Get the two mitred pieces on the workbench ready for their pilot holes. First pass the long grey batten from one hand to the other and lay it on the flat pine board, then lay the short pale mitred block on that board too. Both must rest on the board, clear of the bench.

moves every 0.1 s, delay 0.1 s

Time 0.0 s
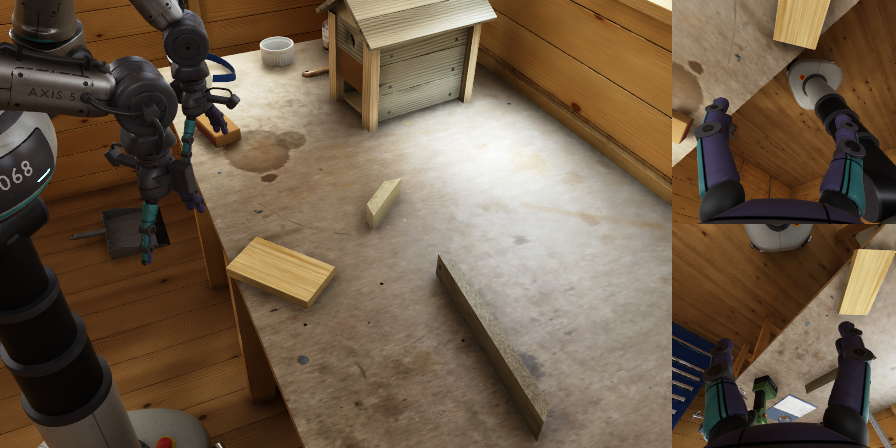C540 R451610385500600500537500593083t500450596i508549597m492549597e403551361 L446625453500600500463500407083t500550596i508451597m492451597e414537445

hold
R499499501500502501500t500502501i500499501m500499501 L506501499500500498500t500497501i500503501m500503501
R497499503501505503500t500510503i500492502m500492502 L516502497499501494500t500487504i500510503m500510503
R496498505503509506500t500501500i500498500m500498500 L529504494497502490500t500497500i500503500m500503500
R495496507504513509500t500503500i500498500m500498500 L540505492496502486500t500493502i500505502m500505502
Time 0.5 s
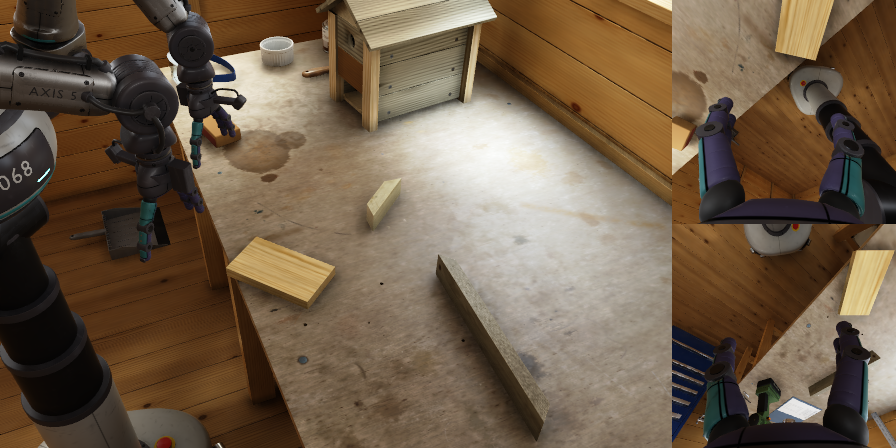C540 R449610386495600502544500590077t500456598i508544598m492544598e404551361 L453626451508600498462501408075t500543598i508457598m492457598e418538447

R494496508504515509500t500510502i500492502m500492502 L547505490496502483500t500483502i500513502m500513502
R494496509505516509500t500499499i500501499m500501499 L549505489496502482500t500502498i500499498m500499498
R496495511506517509500t500500498i500499498m500499498 L548504489496503482500t500504497i500498498m500498498
R497494512507516509500t500498497i500501498m500501498 L548503489495503482500t500506497
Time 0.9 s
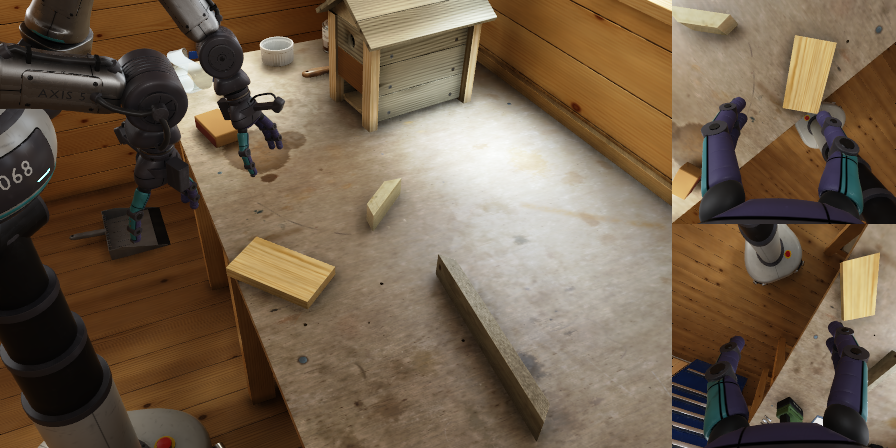C540 R447608390484598510561502579073t500458598i508542598m492542598e405552362 L471628448530595493460506409065t500537599i508461599m492461599e425541451

R498493513507516508500t500502499i500498499m500498499 L547501489495504483500t500489500i500508501m500508501
R500493514507516508500t500504500i500497500m500497500 L546499489495504483500t500500499i500499499m500499499
R501493514508516508500t500513501i500490501m500490501 L545497488495504482500t500500499i500502499m500502499
R503492515509516507500t500501500i500499500m500499500 L543496487495504482500t500500499i500499499m500499499
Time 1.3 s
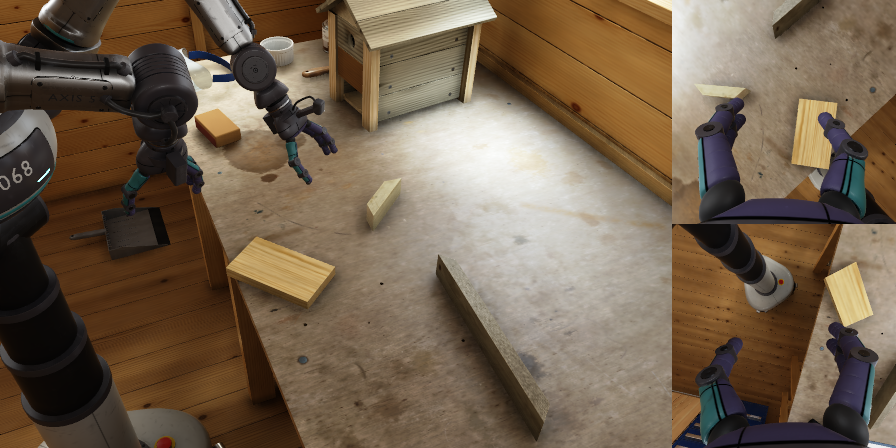C540 R446606396476594525578504562069t500460596i508541597m492541597e407554363 L492628444553583485457511410064t500537597i508461598m492461598e435548458

R505491515509516506500t500501499i500498499m500498499 L542495487495504483500t500485500i500510501m500510501
R507491516509516506500t500498499i500498499m500498499 L541494487494505483500t500501500i500500499m500500499
R509490516509516505500t500501500i500496500m500496500 L539493486494505483500t500501499i500502499m500502499
R511490516509516504500t500503500i500495500m500495500 L537491486494505483500t500503499i500500499m500500499
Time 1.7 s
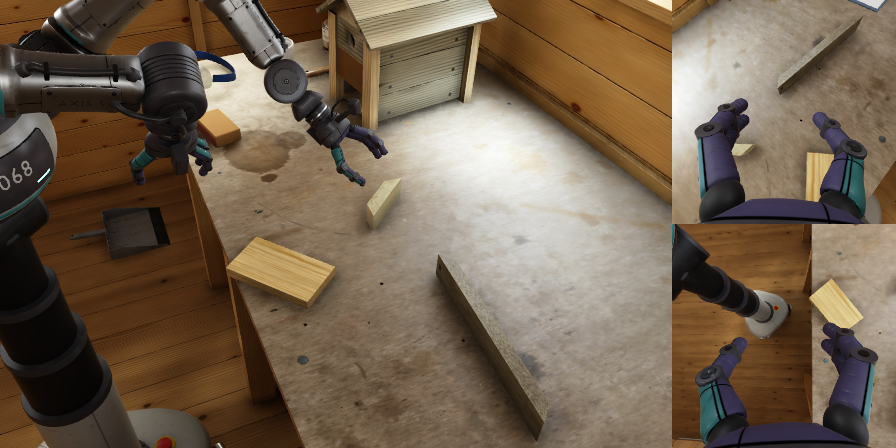C540 R449601404476586545592505539061t500463596i508535597m492535597e409556363 L514626438573563474455517412059t500534597i508464597m492464597e445561467

R511490515510516504500t500504500i500495500m500495500 L535490485494506483500t500487499i500511500m500511500
R512489514510515504500 L533490486494506483500t500501500i500502500m500502500
R511490512508513502500t500503500 L532490487494506484500t500499500i500503500m500503500
R508494509506509501500 L530490487494506485500t500497500i500505500m500505500
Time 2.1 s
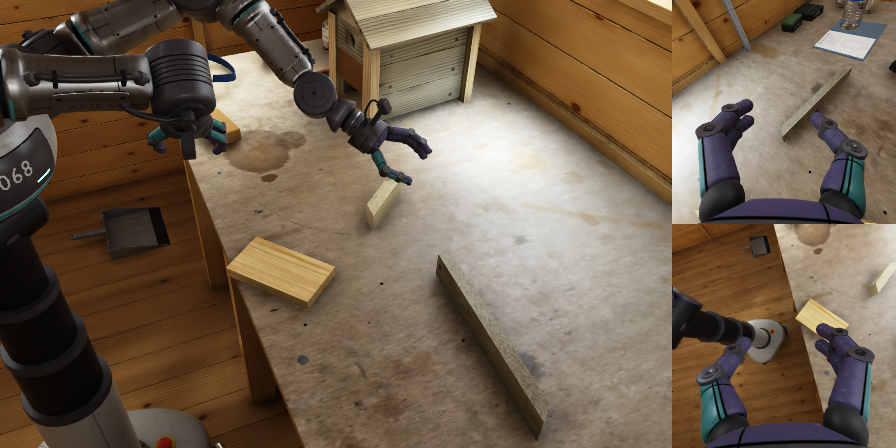C540 R454597410483578561598507519053t500467596i508531597m492531597e410558364 L529621432584541463452522415051t500531596i508469597m492469597e451575471

R504496505504505501500t500502500i500497500m500497500 L524491489495504487500t500483497i500514498m500514498
Rt500510499i500490499m500490499 L517492493497503490500t500501500i500500499m500500499
R500499500500501500500t500499500i500500501m500500501 L510495495498502494500i500496500m500496500
Rt500499500i500502500m500502500 L504498498
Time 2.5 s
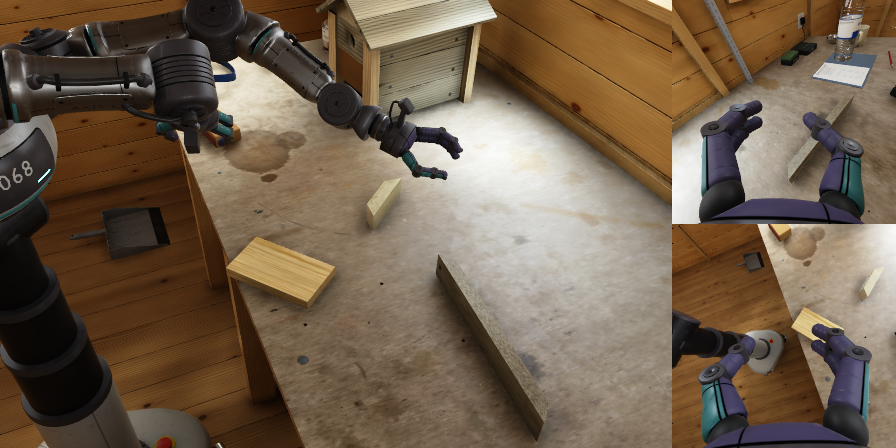C540 R456596412485575564599507515042t500472596i508525597m492525597e410558364 L537618430587526458452526416042t500527596i508473596m492473596e453587471

Ri500505500m500505500 Lt500504500
hold
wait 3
L499499499
hold
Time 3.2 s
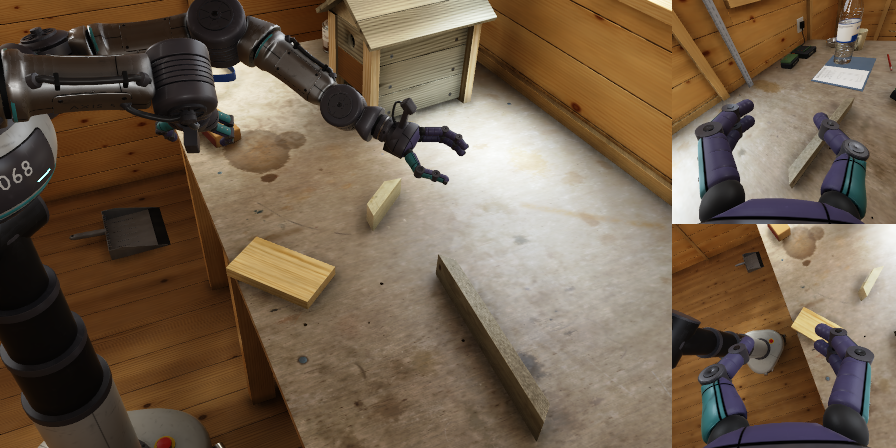C540 R456596412485576564599507514050t500469596i508530597m492530597e410558364 L537618429587526458452525416050t500531596i508470597m492470597e453587471

L499499500
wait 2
R500500500 L500500500
R500504500e500504499 L500504500e500503499
R500510500e500510499 L500510500e500509499
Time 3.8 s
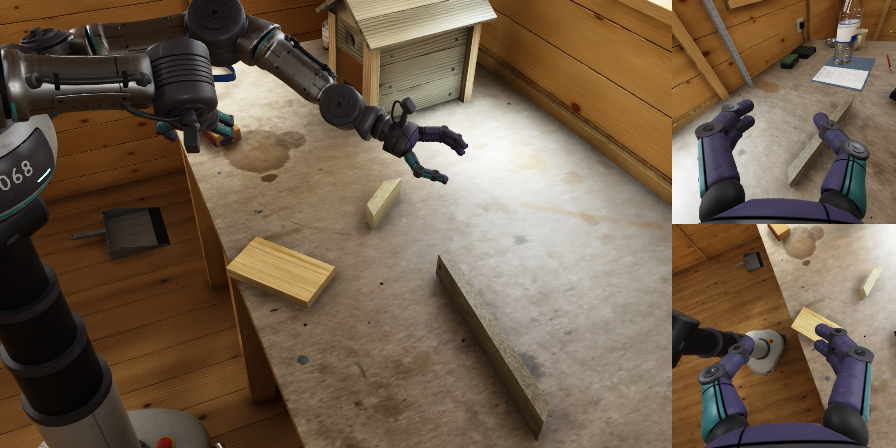C540 R456596412485576564599507514050t500469596i508530597m492530597e410558364 L537618429587526458452525416050t500531596i508470597m492470597e453587471

R499515500e500516499 L500515500e500516500
R499520500e500520499 L500520500e500521500
R500525500e501522499 L499525500e500525500
R500524500e501521500 L499524500e500523500
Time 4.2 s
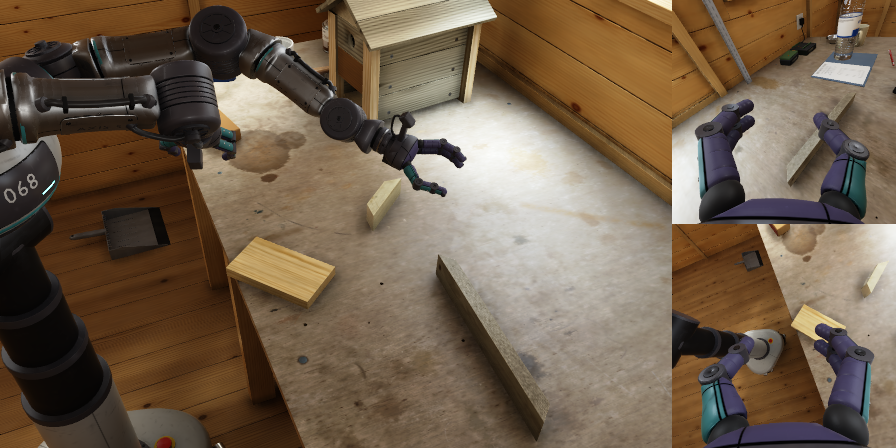C540 R456604412485576564599507514050t500469596i508530597m492530597e411567363 L537626429587526458452525416050t500531596i508470597m492470597e454596471

R500521500e500520500 L500521500e500521500
R499519500e500519500 L500519500e500520500
R499518500e499519500 L500518500e500519500
R500519500e500520500 L500519500e500519500
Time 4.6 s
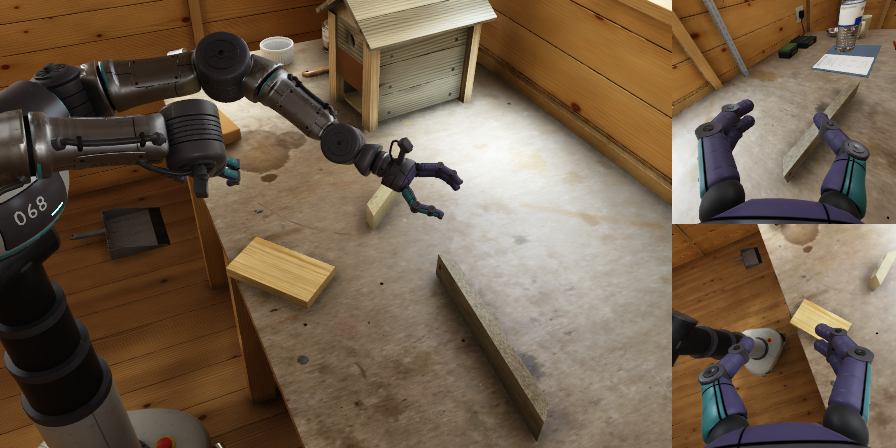C540 R456613412485576564599507514050t500469596i508530597m492530597e411576363 L537635429587526458452525416050t500531596i508470597m492470597e454605471

R500518500e500520500 L499518500e500519500
R500520500e500520500 L499520500e500520500
R500519500e500520500 L500519500e500520500
R500519500e500520500 L500519500e500520500
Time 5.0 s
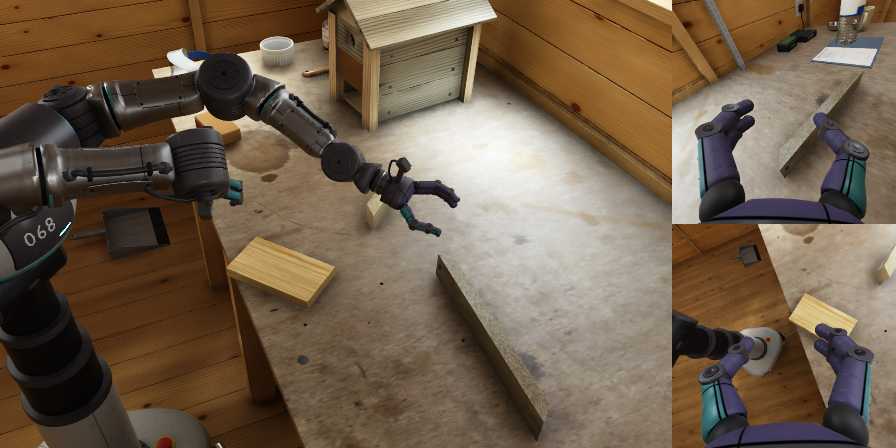C540 R456622412485576564599507514050t500469596i508530597m492530597e411584363 L537644429587526458452525416050t500531596i508470597m492470597e454614471

R499520500e500520500 L500520500e500520500
R499520500e499520500 L500520500e500520500
R500520500e500520500 L500519500e500520500
R500517500e500519501 L499517500e500518500
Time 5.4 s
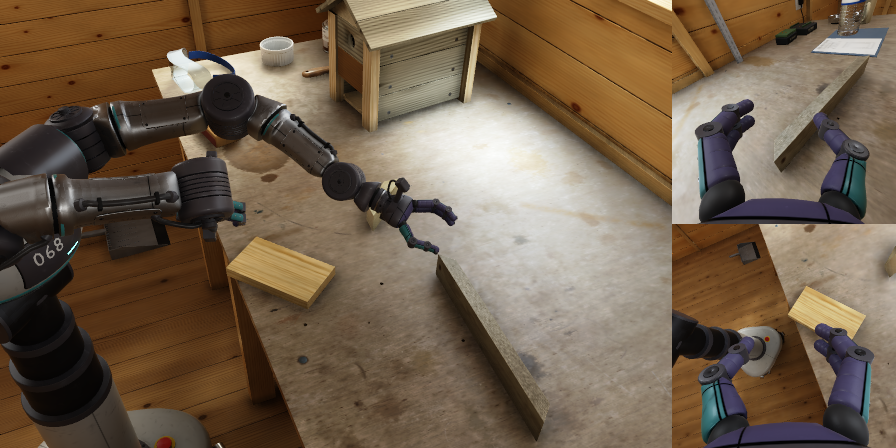C540 R456630412485576564599507514050t500469596i508530597m492530597e411591363 L537652429587526458452525416050t500531596i508470597m492470597e454621471

R500512500e499518501 L499512500e499513500
R499505500e499510501 L500505500
R499501500
hold
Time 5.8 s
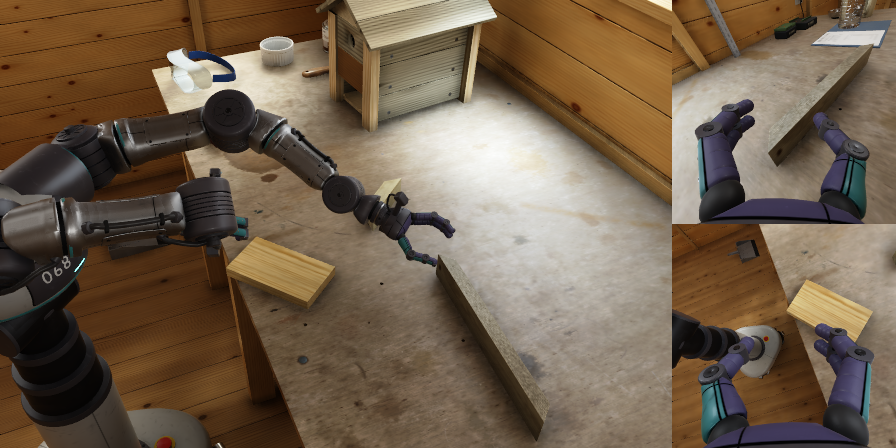C540 R456635412485576564599507514050t500469596i508530597m492530597e410598364 L537657429587526458451525416050t500531596i508470597m492470597e453626471

hold
hold
L504510497498500501500t500501500i500499500m500499500
L508521495496500502500i500498500m500498500
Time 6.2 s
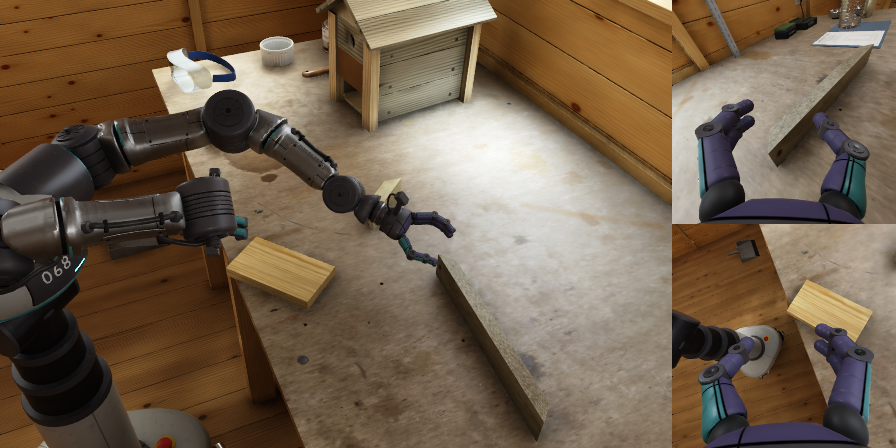C540 R455635412485576564599507514050t500469596i508530597m492530597e410598364 L538658429587526457451524416050t500531596i508470597m492470597e454628470

L510524495496500502500t500503500i500497500m500497500
L510521496496500502500
L509519497497500502500t500498500i500501500m500501500
L507517498497500502500t500490499i500507500m500507500
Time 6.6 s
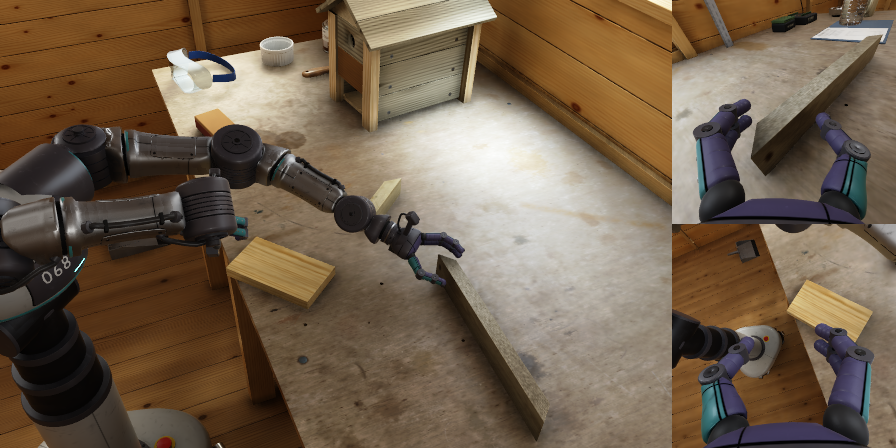C540 R456635412485576564599507514050t500469596i508530597m492530597e410598364 L542668427586526456451518415054t500533596i508468597m492468597e454644463

L505514499497499502500t500498500i500502500m500502500
L502508500t500493499i500506500m500506500
L500502500499500500500t500503500i500499500m500499500
hold
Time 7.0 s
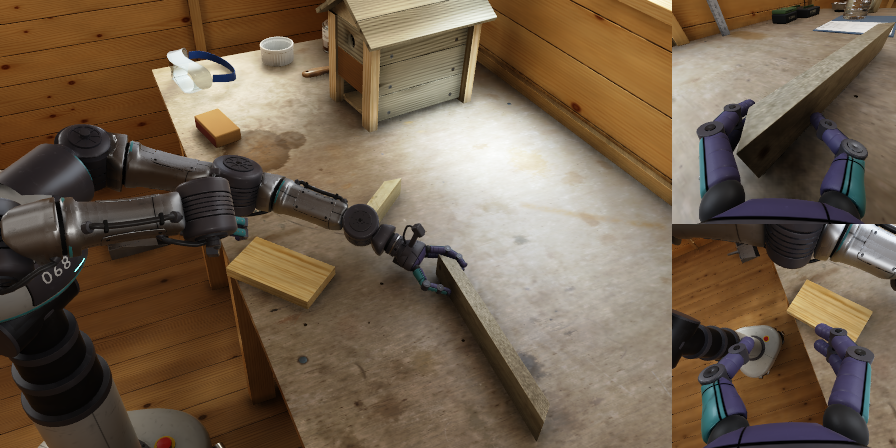C540 R456635412485576564599507514050t500469596i508530597m492530597e410598364 L544672427586527455451515414043t500526596i508473597m492473597e454649457

Lt500499500i500502500m500502500
Lt500493500i500506500m500506500
Lt500489500i500510500m500510500
Lt500488500i500512500m500512500
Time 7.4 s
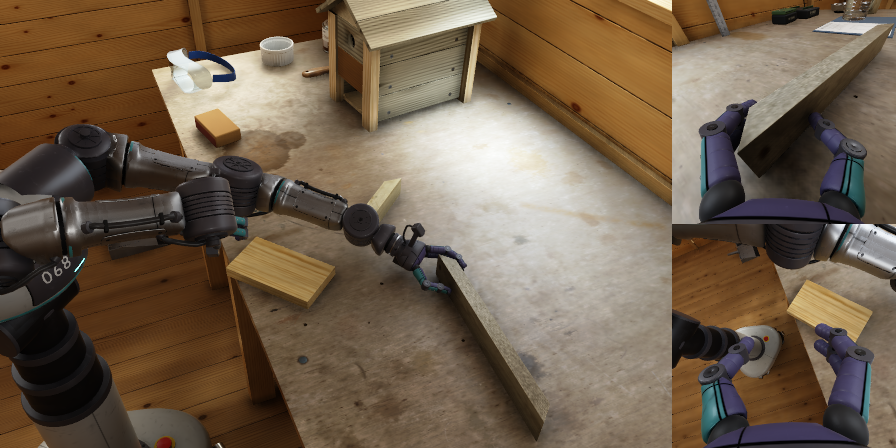C540 R456635412485576564599507514050t500469596i508530597m492530597e410598364 L544672427585526455451515414039t500525596i508475597m492475597e454649457

L500499500t500490500i500512500m500512500
Lt500490497i500506498m500507498
Lt500476488i500515494m500517493
Lt500466477i500524488m500526487
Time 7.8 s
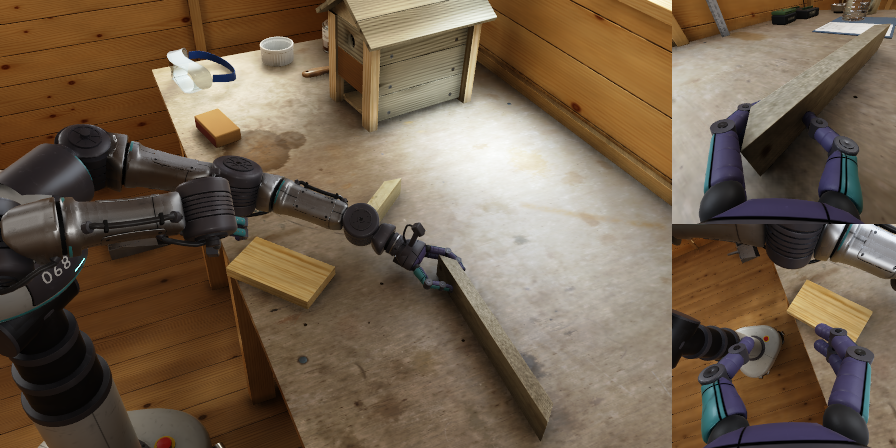C540 R456635412485576564599507514050t500469596i508530597m492530597e410598364 L544672427585526455450515414025t500518596i508483597m492481597e454649457

Lt500468477i500525487m500528486
Lt500471480i500528485m500530484
Lt500475484i500530484m500531483
Lt500476485
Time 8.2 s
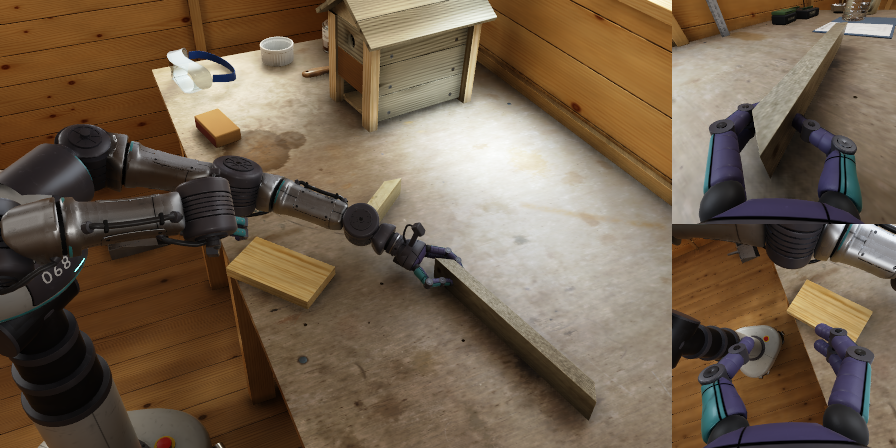C540 R456635412485576564599507514050t500469596i508530597m492530597e410598364 L544672427585526455451515414017t500511592i508483596m492483596e454649457

Lt500475485i500529484
L500497500
L496496501501498499500t500473483i500528485m500529484
L490497500500497499500
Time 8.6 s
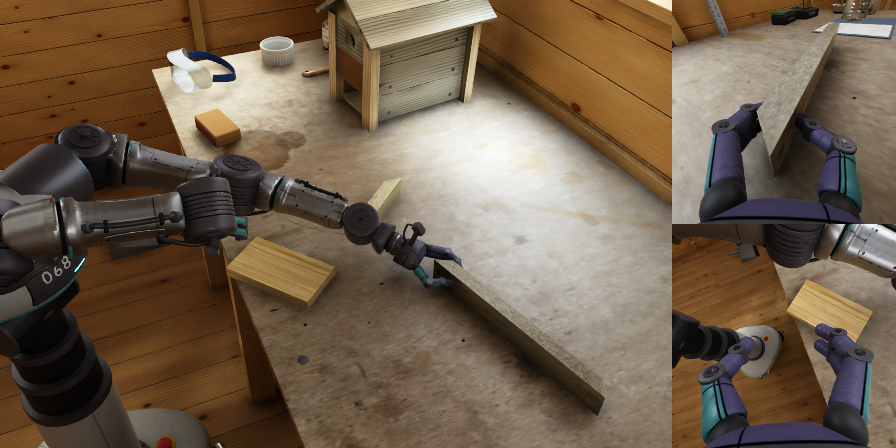C540 R456635412485576564599507514050t500469596i508530597m492530597e410598364 L544671427586526456451515414017t500513594i508486596m492485596e454649458

L485501503499497500500t500471480i500525486m500526486
L479502510499494500500
L473503515500491501500
L470503517501490501500
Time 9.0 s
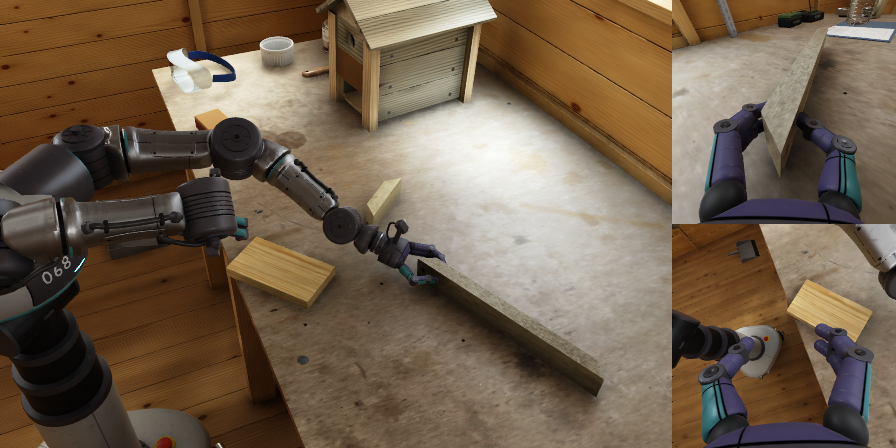C540 R456635412485576564599507514050t500469596i508530597m492530597e410598364 L536671429589525462457514411017t500514594i508486596m492486596e454638468

L470502514501491501500
L469501513501492501500
L470500512500493500500
L474500510500494500500
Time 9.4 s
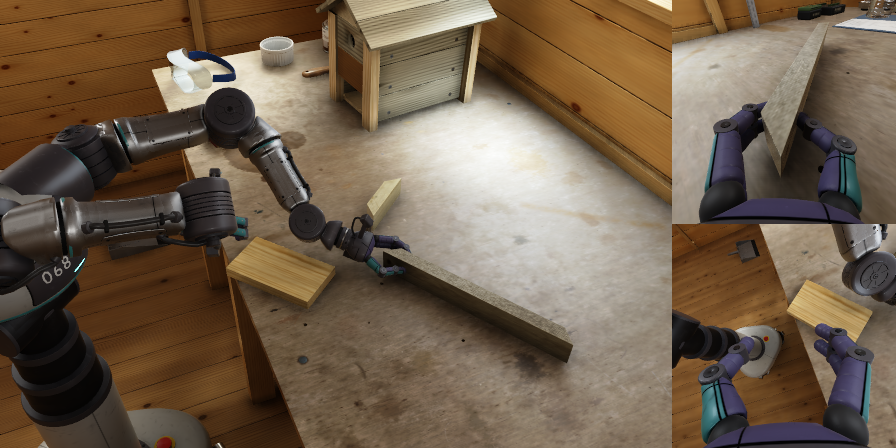C540 R456635412485576564599507514050t500469596i508530597m492530597e410598364 L521672436593526475471515406017t500514594i508487596m492486596e450628479

L480500507500496500500t500476486i500519491m500520491
L489500504500498500500t500491497i500507498m500507498
Lt500501500i500500501m500500501
Li500499500m500499500
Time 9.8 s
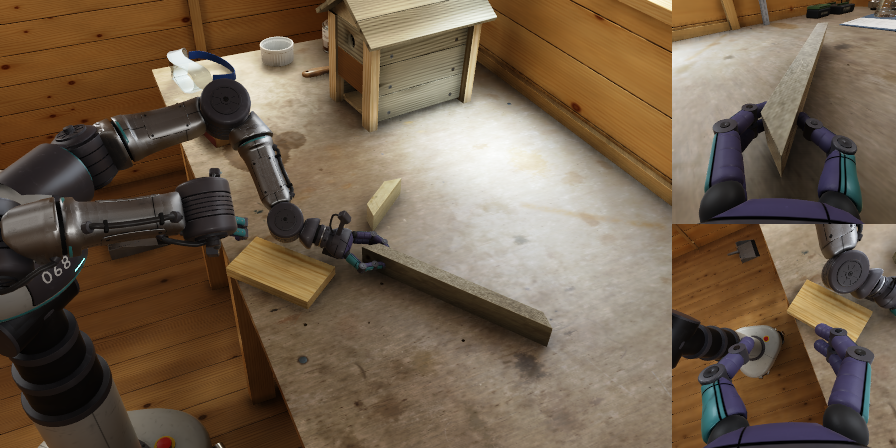C540 R456635412485576564599507514050t500469596i508530597m492530597e410598364 L516672438594527479475515404019t500515595i508485596m492485596e449627483

hold
Lt500500499i500500499m500499499
Lt500502500i500498500m500498500
Lt500508501i500492500m500493500
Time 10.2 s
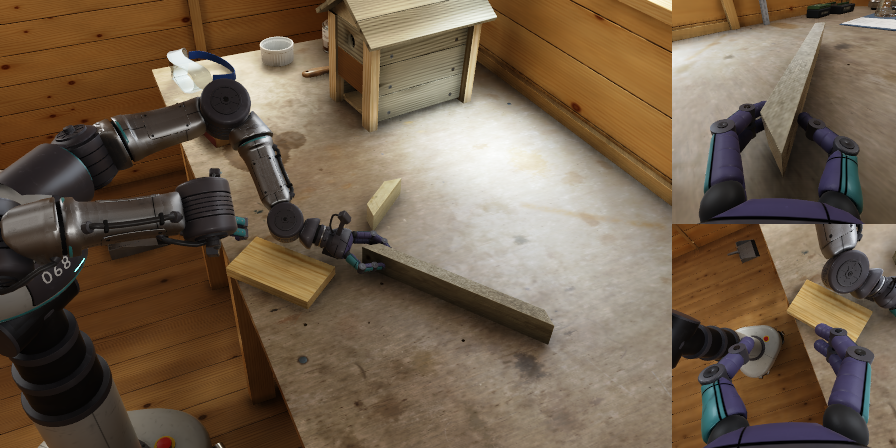C540 R456635412485576564599507514050t500469596i508530597m492530597e410598364 L516672438594527479474515404023t500517594i508483596m492483596e449627482

Lt500512501i500487500m500489500
Lt500511501i500488500m500489500
Li500493500
hold
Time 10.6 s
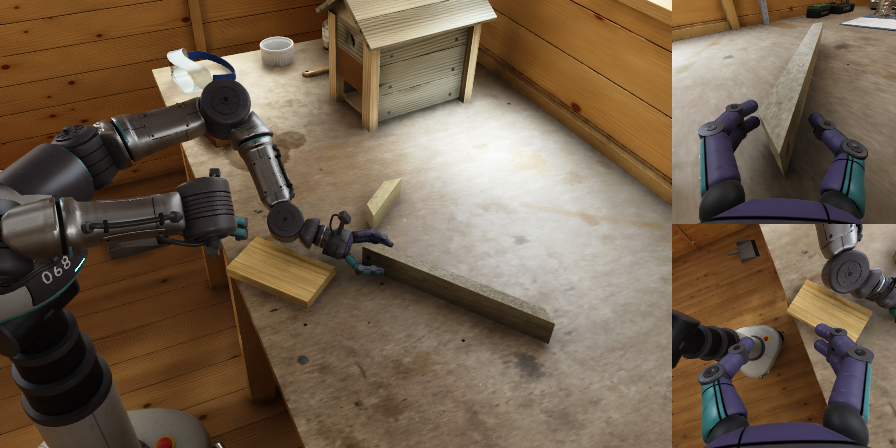C540 R456635412485576564599507514050t500469596i508530597m492530597e410598364 L516672438594527479474515404045t500528596i508472597m492473596e449627482

hold
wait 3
L501492500500502504500
L503485499500505508500
L507484496499507511500
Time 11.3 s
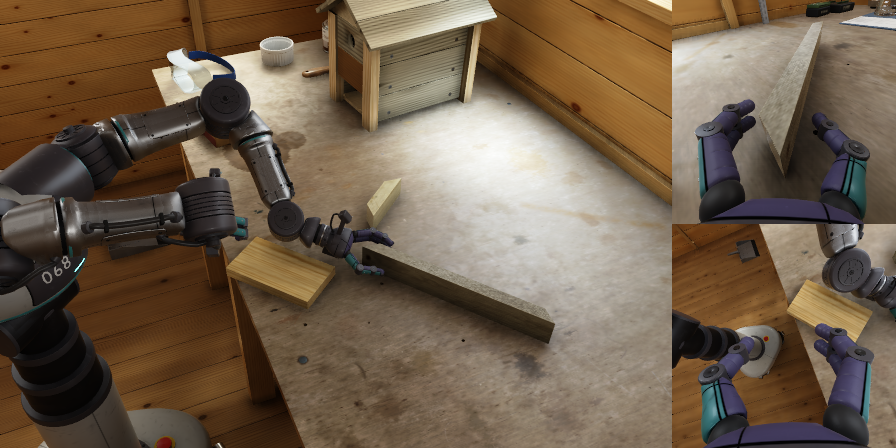C540 R456635412485576564599507514050t500469596i508530597m492530597e410598364 L516671438593529478473514405047t500529596i508471597m492471596e448626483

L512487493499509513500t500498500i500502500m500502500
L518493489500510514500t500495500i500504500m500504500
L522500487501510514500t500486498i500511499m500511499
L523507486501509513500t500498500i500502500m500503500
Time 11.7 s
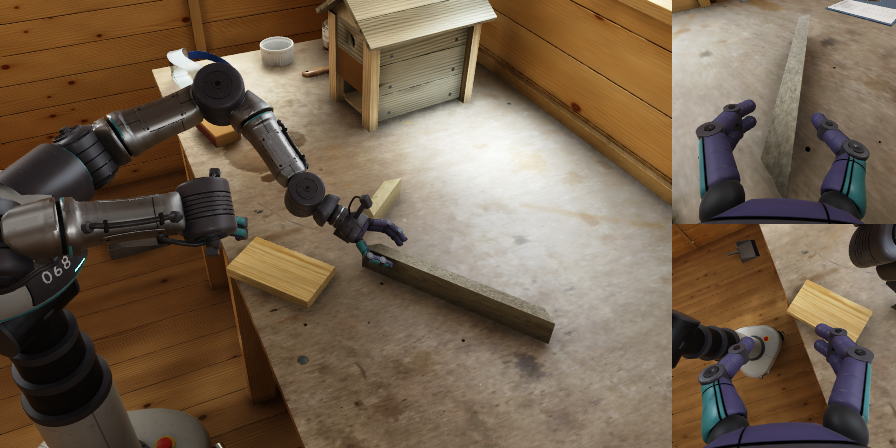C540 R456635412485576564599507514050t500469596i508530597m492530597e410598364 L523666434581547465457505410042t500527596i508473597m492473596e450617476

L522512487501507510500t500498500i500503500m500503500
L515514490500504506500t500498501i500504501m500504501
L508513494500502502500t500493501i500508501m500508501
L503508498t500490500i500511500m500511500
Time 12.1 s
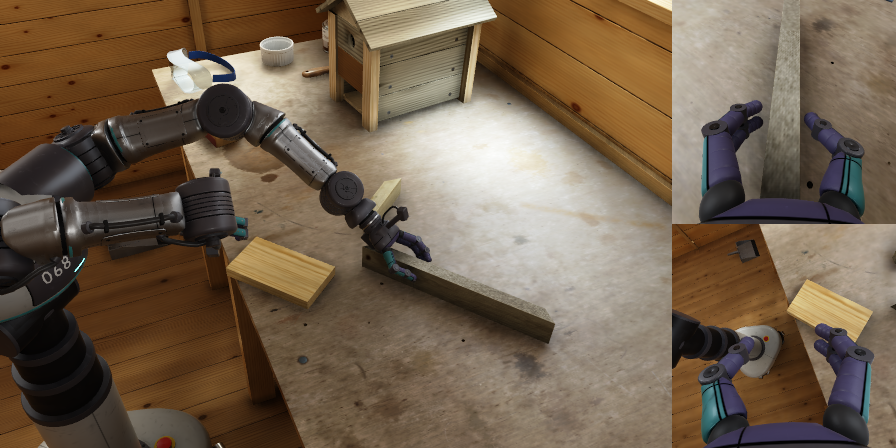C540 R456635412485576564599507514050t500469596i508530597m492530597e410598364 L531671429571557458449500414031t500521596i508479597m492479596e454622464

Lt500494499i500505499m500505499
Lt500482492i500514495m500514495
L500500500t500472482i500522489m500522489
Lt500468475i500527484m500527485
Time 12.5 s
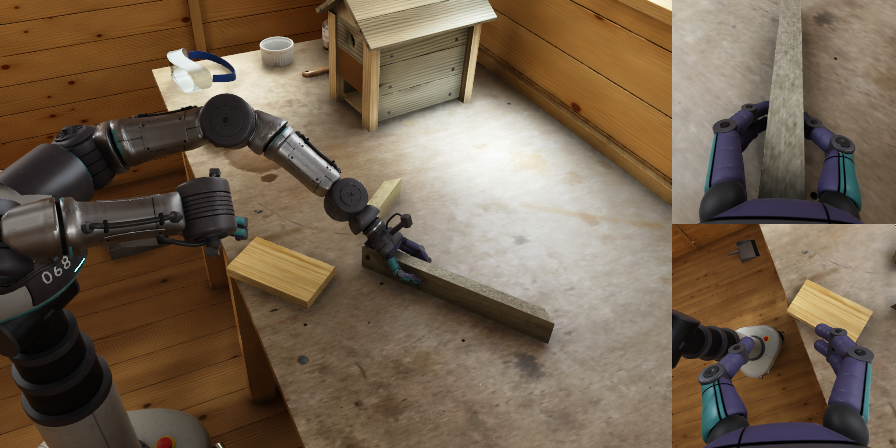C540 R456635412485576564599507514050t500469596i508530597m492530597e410598364 L531673429571556458449500414017t500514595i508486596m492486596e454623464

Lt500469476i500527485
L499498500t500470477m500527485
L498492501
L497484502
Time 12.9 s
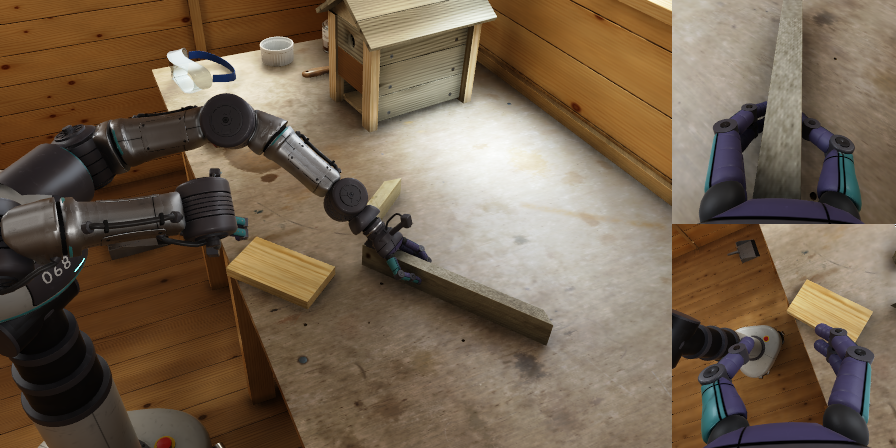C540 R456635412485576564599507514050t500469596i508530597m492530597e410598364 L531672429571556458449500414016t500513594i508486596m492486596e454622464

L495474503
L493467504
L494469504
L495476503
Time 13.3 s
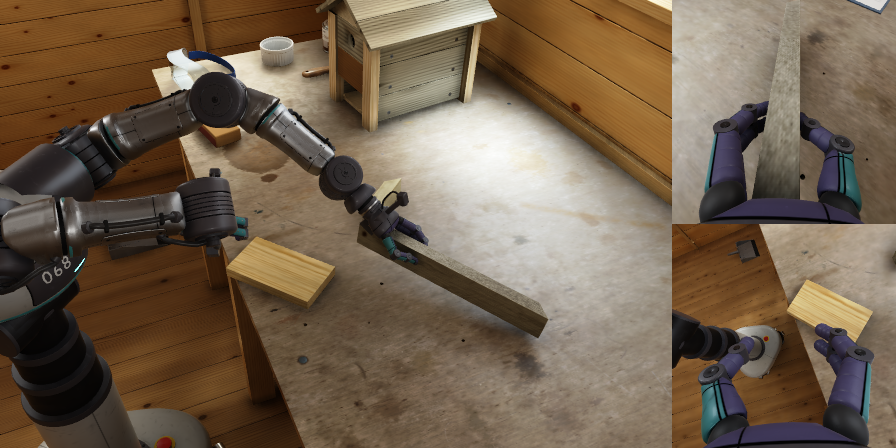C540 R456635412485576564599507514050t500469596i508530597m492530597e410598364 L529661430571557458449500414016t500513594i508486596m492486596e452613465

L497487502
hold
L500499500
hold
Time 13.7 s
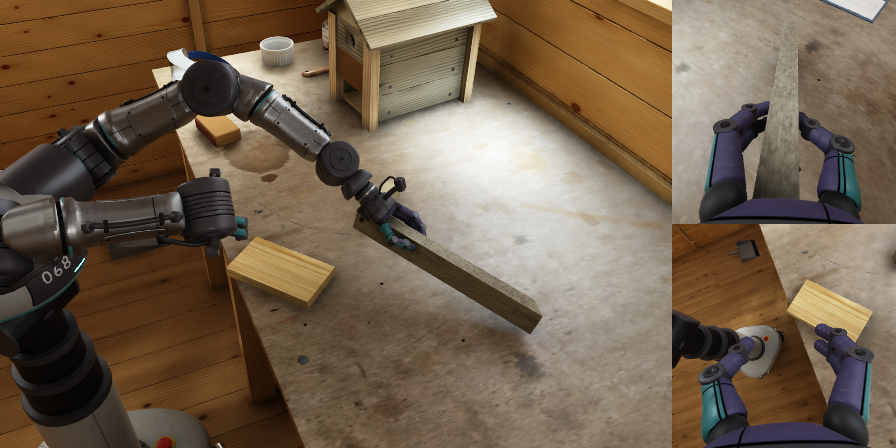C540 R456635412485576564599507514050t500469596i508530597m492530597e410598364 L528656431571557458449500414016t500513594i508486596m492486596e450608465

L499499500
R503499502502503500500 L496499501500504499500
R507500504504506500500 L492498502499508499500
R511500506506509501500 L487497503498512499500
R514500507508511501500 L484496504498516498500
